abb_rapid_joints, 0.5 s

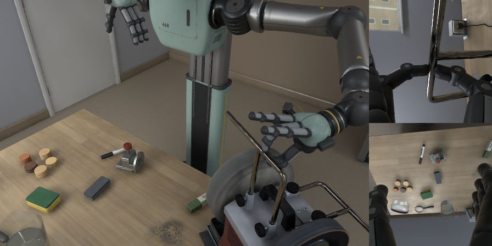R joints 148 9 -107 102 -70 54 94, 411 13 506, 0 0 -100, 0 100 0, 126, tips 0 -75 145, 23 74 147, 0 74 147, -23 74 147. L joints 50 100 -65 83 0 47 86, 574 595 417, 81 -52 -26, -23 12 -96, 5, tips 0 14 129, 23 -89 140, 0 -9 130, -23 -88 141. Torso joints 814. Camera 1050 759 831, -64 -50 -58, -62 79 0
T_ROB_R: MoveAbsJ [147.5,9.4,-107.4,102.0,-70.0,53.9,93.5], vmax, fine, tool0;
T_ROB_R: g_MoveTo 126.1;
T_ROB_R: Set_thumb [0.0,-75.3,145.1];
T_ROB_R: Set_index [23.0,73.6,146.7];
T_ROB_R: Set_middle [0.0,73.6,146.7];
T_ROB_R: Set_ring [-23.0,73.6,146.7];
T_ROB_L: MoveAbsJ [50.2,99.9,-64.9,82.9,-0.3,47.4,86.4], vmax, fine, tool0;
T_ROB_L: g_MoveTo 4.9;
T_ROB_L: Set_thumb [0.0,14.0,128.6];
T_ROB_L: Set_index [23.0,-88.8,140.2];
T_ROB_L: Set_middle [0.0,-8.6,130.3];
T_ROB_L: Set_ring [-23.0,-87.7,140.9];
Set_torso [814.0];

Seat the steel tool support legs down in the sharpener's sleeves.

T_ROB_R: MoveAbsJ [147.5,9.5,-107.3,102.1,-70.0,53.8,93.6], vmax, fine, tool0;
T_ROB_L: MoveAbsJ [50.0,99.7,-66.0,82.9,1.0,47.3,86.6], vmax, fine, tool0;
T_ROB_L: g_MoveTo 0.0;
T_ROB_L: Set_thumb [0.0,0.1,118.2];
T_ROB_L: Set_index [23.0,-88.8,140.3];
T_ROB_L: Set_middle [0.0,10.9,115.8];
T_ROB_L: Set_ring [-23.0,-89.1,140.3];
